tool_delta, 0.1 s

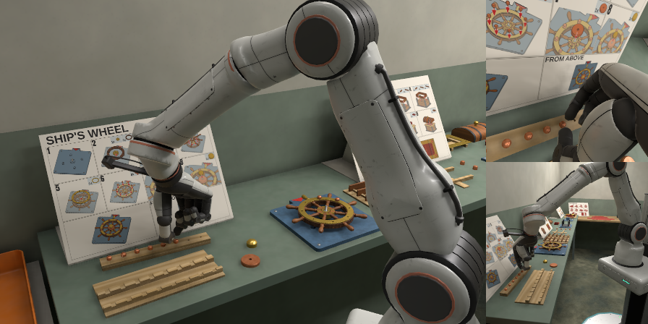R -163 572 908, -5 99 -13, 33 14 93, 5, tips 24 48 154, 25 86 157, 9 62 105, -14 57 93, -30 55 85. Base. Camera 603, 0 38 92, 100 1 0

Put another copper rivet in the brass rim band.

R499503504500500500499i500500500m500499500r500500500l500500500 B500500500
